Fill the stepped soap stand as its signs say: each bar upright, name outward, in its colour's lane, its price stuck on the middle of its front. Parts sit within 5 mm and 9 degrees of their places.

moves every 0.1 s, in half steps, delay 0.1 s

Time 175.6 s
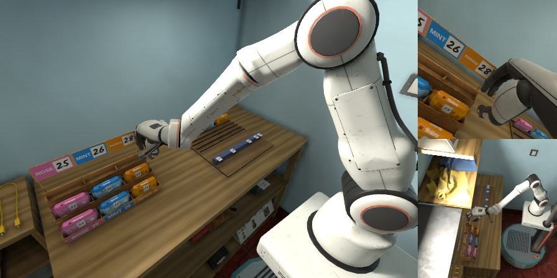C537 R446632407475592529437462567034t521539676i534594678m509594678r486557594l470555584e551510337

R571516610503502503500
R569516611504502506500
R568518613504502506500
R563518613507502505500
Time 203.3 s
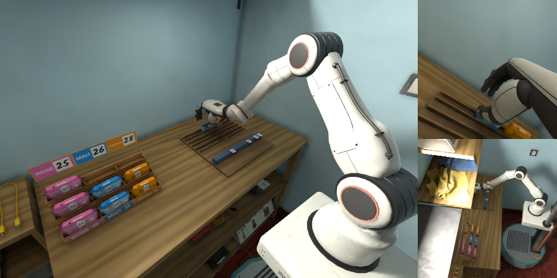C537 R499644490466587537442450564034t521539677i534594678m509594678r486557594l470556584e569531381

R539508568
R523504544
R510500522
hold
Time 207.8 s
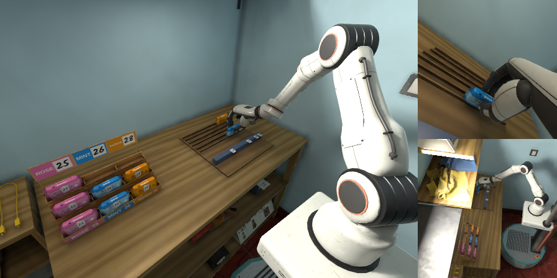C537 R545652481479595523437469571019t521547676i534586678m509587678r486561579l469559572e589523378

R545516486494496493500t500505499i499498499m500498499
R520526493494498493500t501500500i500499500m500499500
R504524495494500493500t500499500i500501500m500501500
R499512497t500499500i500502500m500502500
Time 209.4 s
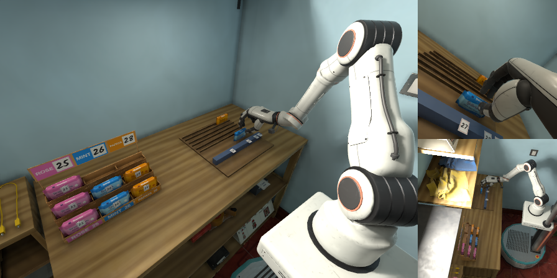C537 R562647475461581543445442560017t521548676i534585678m509586678r486557594l469555584e601523379

R601518512526500526500t501506499i499497499m500497499r500501497l501501498
R590520523520500519500t500499500i500499500m500499500r500500501l501500500
R565518521512500512500t500503499i500497499m500497499r500500499l501500500
R536510513506500507500t499499500i501500500m500499500r500500502l500500502
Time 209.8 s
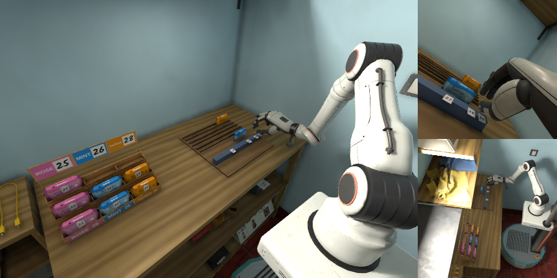C537 R577650480452570553452429551013t522549676i534583678m509584677r486557593l470555584e614536386

Rt500502500i500499500r499500500l500501500
R503500499t500505499i499498500m500499500r500500497l500501497
Rt501508498i499496499m499497499r500500496l501501496
Rt500498501i500501501m500500501r500500501l500499501
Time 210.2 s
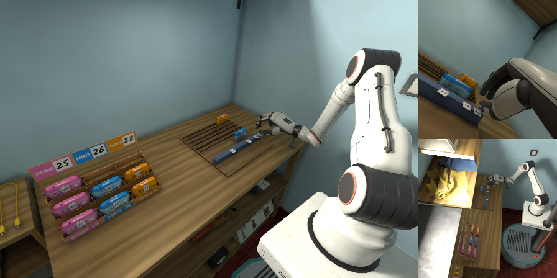C537 R579650481451569553453428551006t522554675i533581677m509582677r486557591l470556582e616538387

Ri501503501r500500503l500500502
R500498496l500500503
R510500487505500504500m500501500l501500501
R521504476511500509500
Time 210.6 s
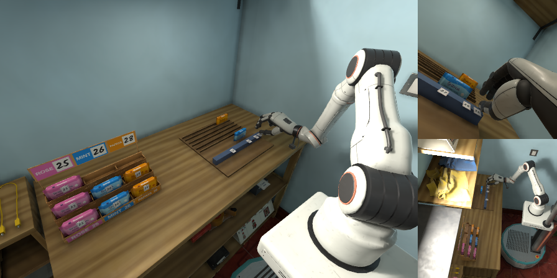C537 R580650480451568554454427550013t521550677i534584678m509583678r486557593l470556584e617538387

R528516468517502516500
R527528466520500519500
R519536475518500518500
R509536489516500513500
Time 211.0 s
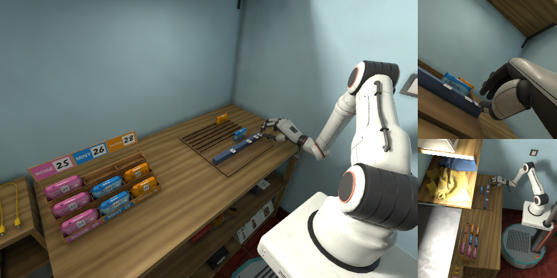C537 R585654474444554563463416540013t521550677i534584678m509584678r486557594l470556584e624550391

R496528498508500508500
R491516505503500503500
R487506510
R488504508
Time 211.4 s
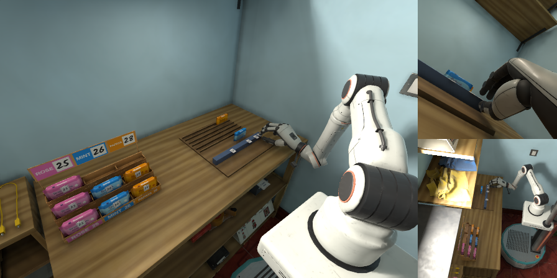C537 R583659476442550565466413537013t521550677i534584678m509584678r486557594l470556584e624558394

R491498505
R498498499
hold
Rt500504500i500496500m500496500
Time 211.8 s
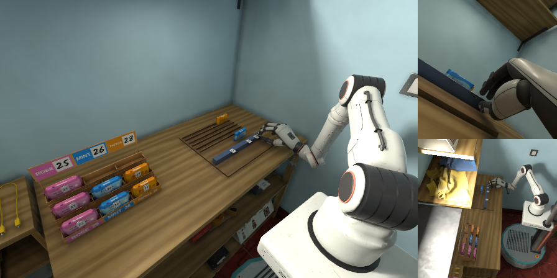C537 R583659477442550565466413537013t521550677i534584678m509584678r486557594l470556584e623558394

Rt500505500i500494500m500495500
Rt500505500i500494500m500495500
Rt500505500i500493500m500495500
Rt500505500m500495500
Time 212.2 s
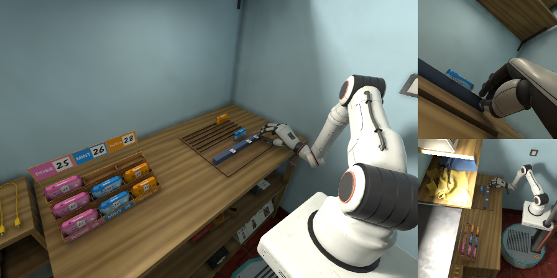C537 R583659476442550565466413537002t522555677i534577679m509578678r486557594l470556584e623558394

Rt500502499i499498499m500499499
Rt500506497i498497498m500499498r500500498l500500498
Rt501509496i498496498m499498498r500500496l500500496
Rt501510497i499496498m499497498r500500496l501500496
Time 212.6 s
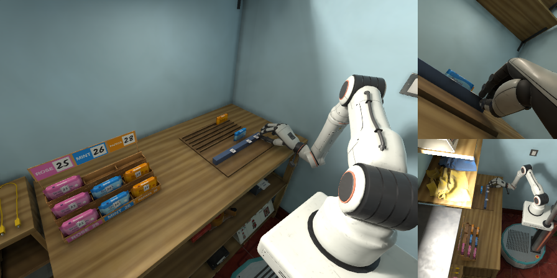C537 R583659476442550565466413537000t521557676i533576678m509577677r486557592l470556582e623558394

Rm500496498r500500496l501501496
Rt501507498i499495498r500500496l501501496
Rr500501496
Rt500507498r500501496l500501497
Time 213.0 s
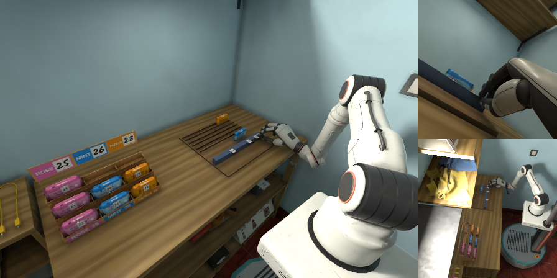C537 R583659477442550565466413537000t522558676i534576678m509577677r486557586l470557577e623558394

R499496497r500501496l500501497
R499488497498500499500
R498478499m499496499r499501497l500501497
R496470500497500497500
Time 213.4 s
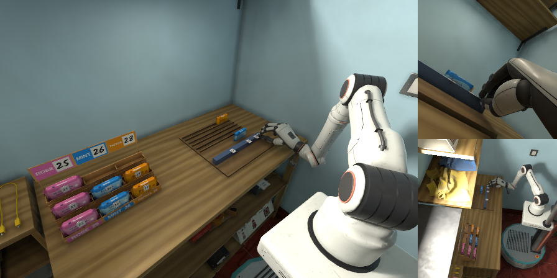C537 R583657477442550564466414537000t521558676i533575678m509576677r486558582l470558574e623555394

R485464500497500497500t500505498i500497499m500497499r500501499
R459454500497500497500t500501500i500499500m500500499r500500501l500499501
R432450502495500496500t500499500i500501500m501501500
R423456503496500494500t500499500i500502500m500502500r500499501
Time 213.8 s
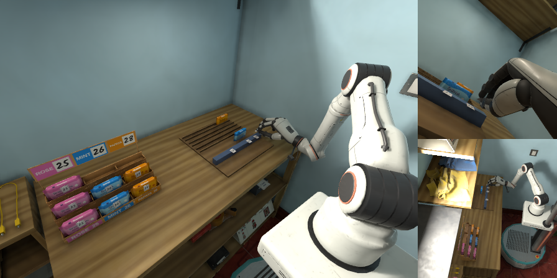C537 R574648477444554563464416540000t521557676i534575678m509577677r486558582l469558574e616545391

R427466504496500494500t500498500i500503500m500502500l501500501
R428472502t500497500i500503500m500503500
R429476503497500497500t500493500i500507500m500507500r500500502l501500502
R439484501t500486500i500512500m500512500r500499503l501499505
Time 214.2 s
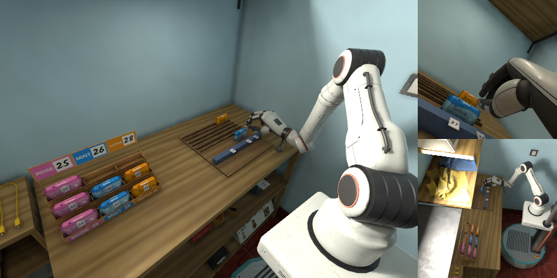C537 R559643478446558561461418543006t521553676i534580678m509581677r486558583l469558575e605537389

R456488501498500499500t500479500i500515500m500514500r500501506l500499505
R477496499t500481500m500510501r500500506l500500504
Rt500487500r500500506l500500504
Rr500499504
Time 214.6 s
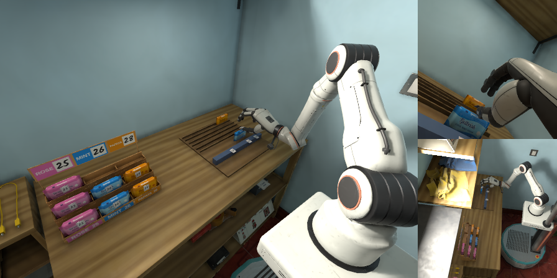C537 R553641479446559561461419544042t521531676i534594678m509595678r486557590l469557581e601535388

Rr500500503l500500502
Rt501501500l500499502
Rt501503500
Rt501505500l501499501
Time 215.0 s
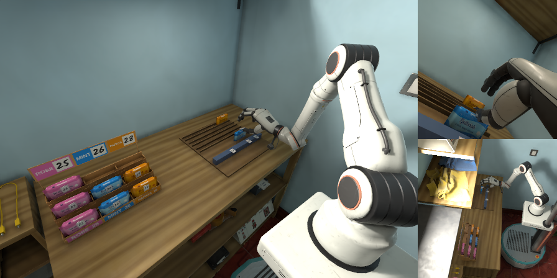C537 R553641479446559561461419544042t522531676i534595678m509595678r486557593l469556584e601535388

Rt500505500
Rt500505500
Rt500504500
Rt500503500
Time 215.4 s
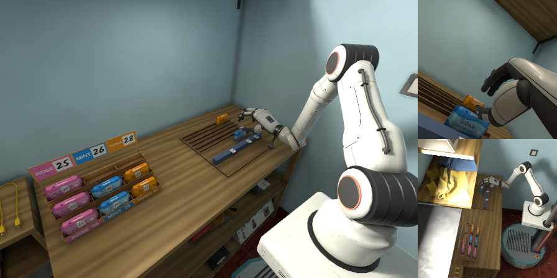C537 R553641479446559561461419544037t522537676i534595678m509595678r486557593l470555584e601535388

Rt499502500
hold
hold
R500508496497500497500
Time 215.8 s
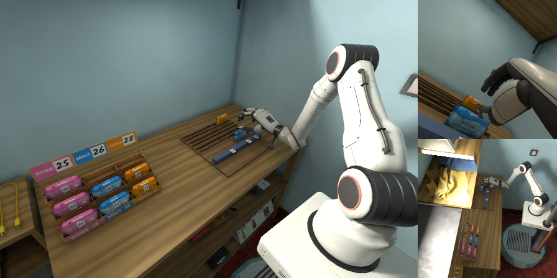C537 R553641479446559561461419544035t521538676i534595678m509595678r486557593l470555584e601535388

R500520496490498492500t500500501
R499524497486498488500
R498522499485500485500
R498518499482500482500
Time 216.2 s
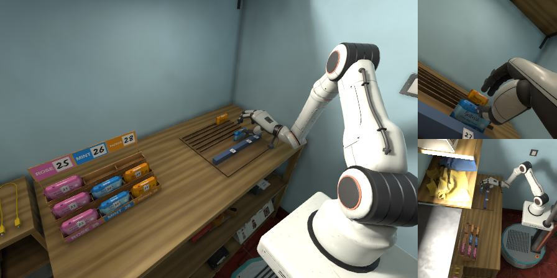C537 R553647479451568554454427550035t521538677i534595678m509595678r486557593l470555584e600534387

R498516499478500480500
R497512503473500476500
R491514505470500472500
R488512508470500468500
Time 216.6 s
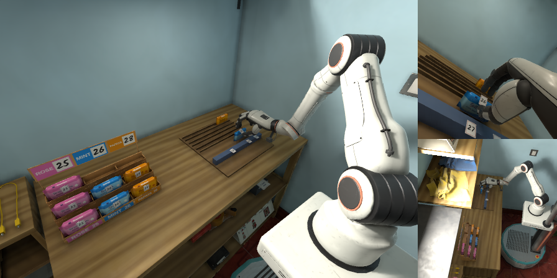C537 R552653479465586536441450564035t521538677i534595678m509595678r486557593l470555584e597527383

R488514508466500466500t500499499
R492512510467500469500
R494510510472502473500
R492510510478502476500i500497500m500496500
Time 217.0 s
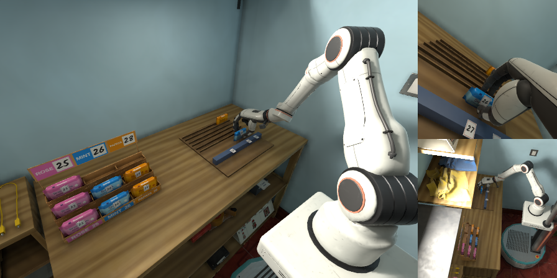C537 R550657480485598515434479572036t521538676i534594678m509595678r486557593l470555584e591524380

R491512507481500479500t500499500i500496500m500495500
R493512506484500482500m500495500
R496512505488500486500i500496501m500495500
R496510505491500490500i500496501m500495500
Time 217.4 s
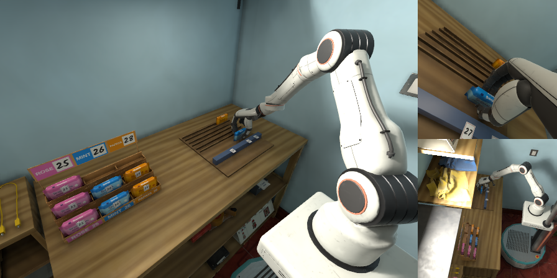C537 R550660481496600504432495573032t521537676i534590678m509589678r486557593l470555584e587527382

R497512501494500493500i500495500m500494500
R498512499496500494500i500493500m500494500
Ri500493500m500494500
Ri500494500m500494500
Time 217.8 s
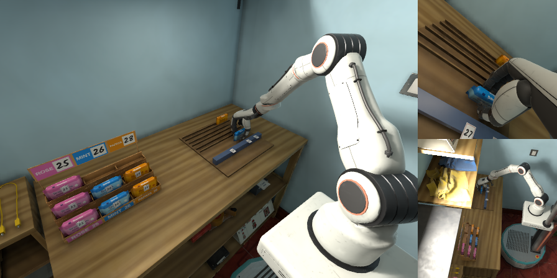C537 R549663481500600500432500574023t521537676i534581679m509581678r486557593l470555584e585529384

Ri500493499m500494499
R501498498i500493499m500494499
Rt500503500i500499499m500499499
Rt501508499i499499499m499499499r500500499l500500499
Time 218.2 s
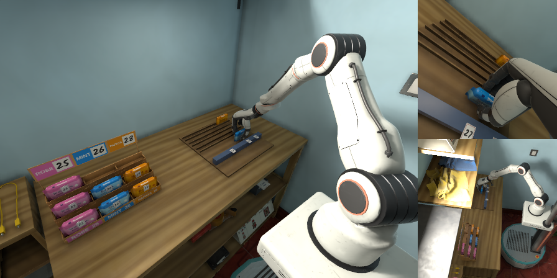C537 R549663481500600500432500574020t521536677i534577678m509577678r486557593l470555584e585529384

Rt501512498i499499499m499498499r500500496l500500496
Rt501512498i499496499m499496498l501501496
Rt501510498i499495498m500495498r500500496l501501496
Rt501511498i499493498m500493498r499500496l501501496
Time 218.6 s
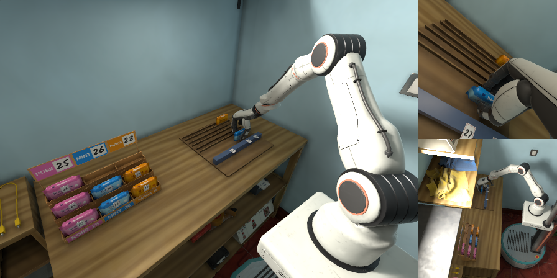C537 R549663481500600500432500573018t521539676i534578678m509578678r486557589l470556580e585529384

Rt500507499i499496499m500496499r500500498l500500498
Rt500502500i500499500m500499500r500500501l500500501
Rt500500499i500502500m499502500r500500503
Rt500499500i500502500m500502500l500500502
Rt500499500i500503500m500503500
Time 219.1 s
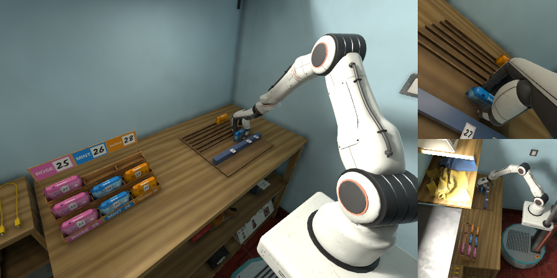C537 R549663481500600500432500573021t521537676i534579678m509579679r486557589l470557580e585529384

Rt500498500i500503500m500503500
Rt500495500i500509500m500509500r500500501l501499501
Rt500494500i500515500m500515500r500500503l500500502
Rt501497500m500513499l500500502
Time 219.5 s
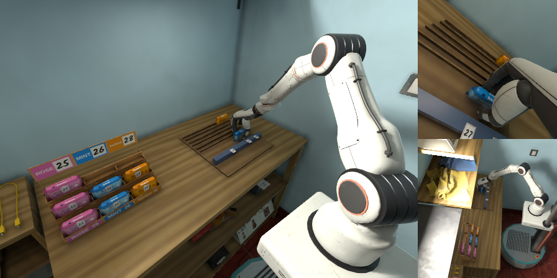C537 R549663481500600500432500573035t521532677i534589678m509589678r486557591l470556581e585529384

Rt501501500r500500503l500500503
Rt500504500m500505500
Rt500505500
Rm500504501
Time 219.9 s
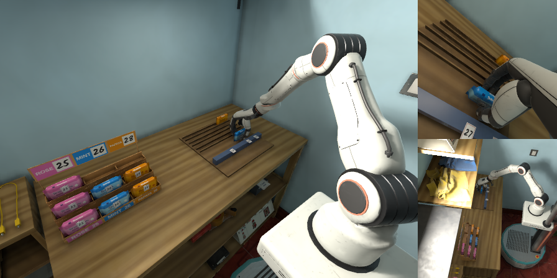C537 R549663481500600500432500574039t521535677i534595678m509594677r486557594l469556584e586529384

hold
Rm501505502
Ri500502500
hold
Rt500504500i500497500m500499501
Rt500503500i500499500m500501501r500500499
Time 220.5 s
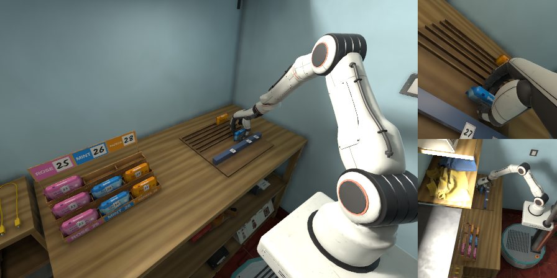C537 R550662481500600500432500574037t522537677i534595678m509594677r486557594l469556584e586529384

Ri500499500m499500500r500501497l501500498
Rt500502500i500499500m500499500l501500497
Rr500501497
Rl500500498
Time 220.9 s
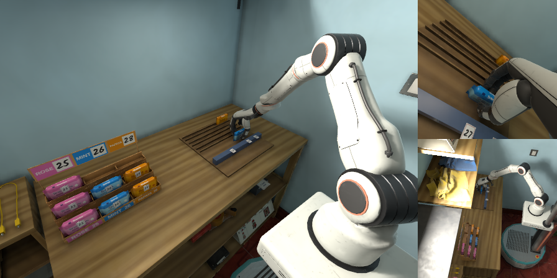C537 R549663481500600500432500574031t522540677i534593678m509592677r486558590l470556581e585529384

Rt500502500i500498500r499500498
R501496498t499500500i500499500r499500503l500500503
R501494498m500500501l500500503
R498494499r500500503
R498494499r500499502l501500501
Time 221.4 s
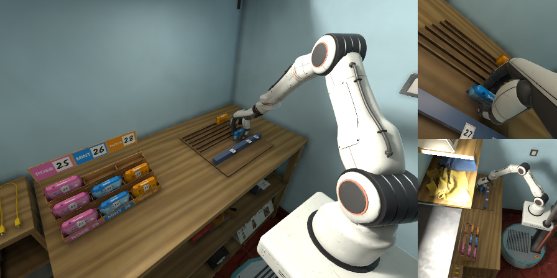C537 R549662481500600500432500573031t521541677i534592678m509593678r486558593l469556584e585529383

R501492498
R501492498r500500501
hold
hold
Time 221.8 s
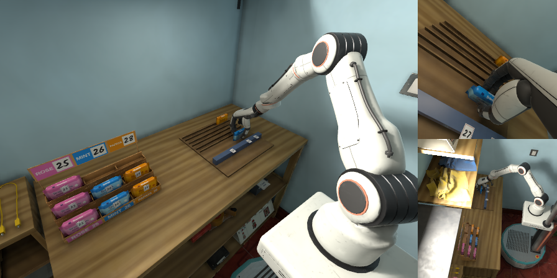C537 R549661482500600500432500573031t521540677i534592678m509592678r486557594l470556584e585528383

R502494496t500501500i500499500m500498500
R504490495t501503499m500498499r500500499
R504488495t501507498i500497499m500496498r500500497l500500498
R504488495t500501500i501500500m500499500r500499500l500499500
R502488494t500502500i500499500m500498500r500500499
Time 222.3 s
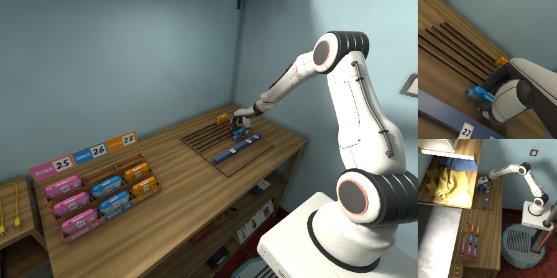C537 R550659481500600500432500573024t522545675i534590677m509589677r486557592l470556583e586527382

R502488494t500504499i499498499m500497499r500501497l500501497
Rt501508498i499496499m500496498r500500496l501501496
Ri499496499r500500496
R501498498t500505499r500500496l501501497
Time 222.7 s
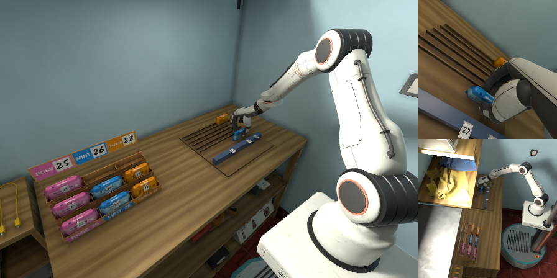C537 R550658480500600500432500573019t522547675i533588677m509587676r486557589l470556580e586526381

Rr500501496l501501497
Rm499497500r500501496l501501497
Rr500501496l500501497
Rr500501496l500501497
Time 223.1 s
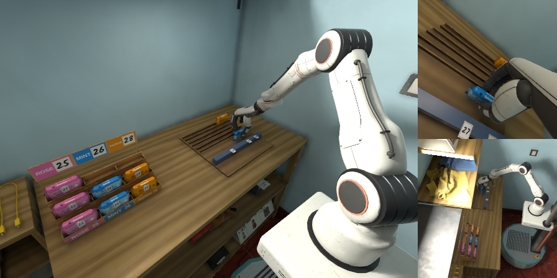C537 R550658480500600500432500573019t522547675i533588677m509587677r486558585l470557577e586526381

R501498498t500506499i500497500m500497499r499501496l500501497
Rr499501497l500501497
Rr499502498
Rt500507498i500496499m500496499
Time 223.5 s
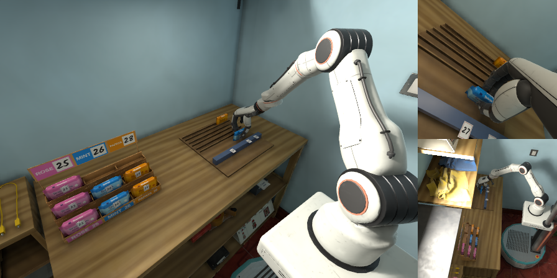C537 R550658480500600500432500573019t521547676i533588678m509587677r486559580l469559573e586526381

R501496498r500502499
R501494498
R501494498
R501492498
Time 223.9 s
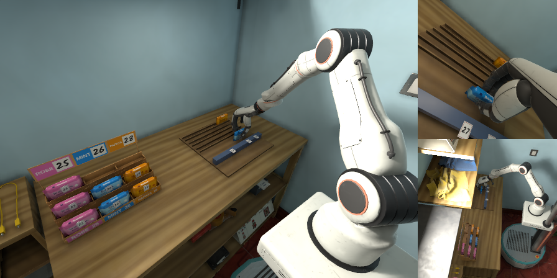C537 R550657480500600500432500573018t521547676i534587678m509586678r486561579l469559572e586526381

hold
hold
hold
R499502497t501509498i499495499m500495498
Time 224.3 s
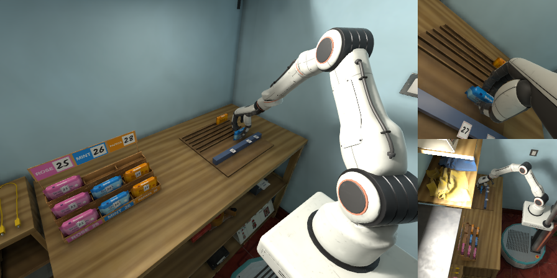C537 R550657480500600500432500573018t521547676i534587678m509586678r486561579l469559572e586525381

R501506498t501508498i499496499
R501504498t500503499i500499499m500499499
Rt500499500i500501500m500501500
Rt500499500i500502500m500502500
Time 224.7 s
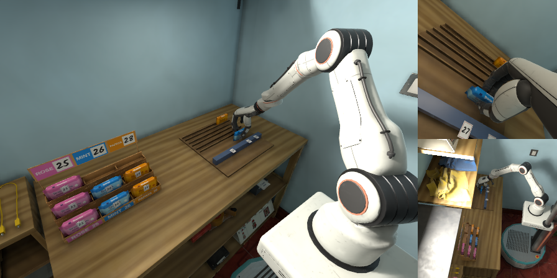C537 R550658480500600500432500573020t521546676i533588678m509587677r486561579l469559572e586526381

Rt500499500
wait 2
R501504498
R501508498
R501510498
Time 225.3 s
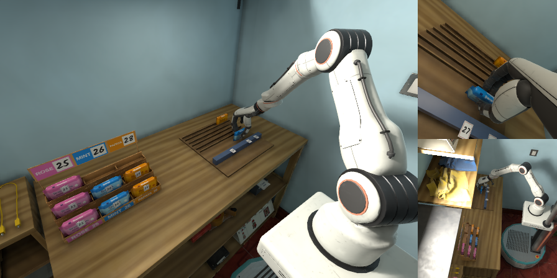C537 R550659480500600500432500573022t521545676i533589678m509588677r486561579l469559572e586526382

R501508498
R499506497r501500500l499500500
hold
hold
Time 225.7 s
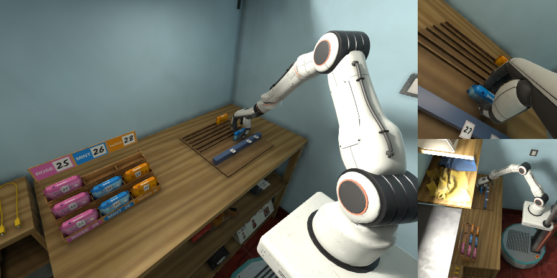C537 R550661480500600500432500573022t521545676i533589678m509588677r487561579l468559572e586527382

R501498498t500500501i500499501m500498501r499497514l502496513
Rt500502501i500497501m500496501
Rt500503500i500496500m500495500r499498511
Rt500499500i500493500m500499500
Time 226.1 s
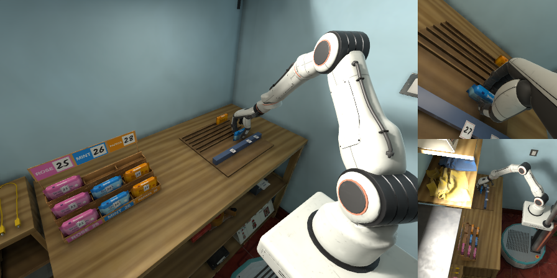C537 R550660480500600500432500573020t521545677i533587679m509586679r486557593l470555584e586527382

Rt500504499i500497499m500498499
Rt501511497i499496498m500495498r500500497l501501497
Rt502517495i499495497m499493497r500500496l501501496
Rt502517496i499493498m499492497r500500496
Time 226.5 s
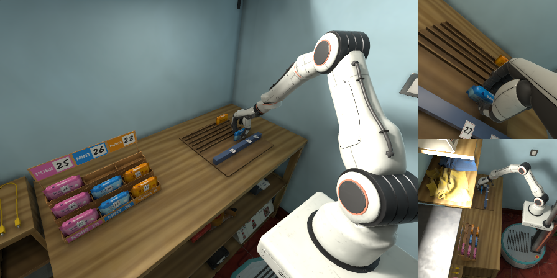C537 R550661480500600500432500573018t521547676i534586678m509585678r486557590l470556582e586527382

Rr500500496l501501496
Rr500500496
Rr500501496l501501497
Rr500501496l500501497
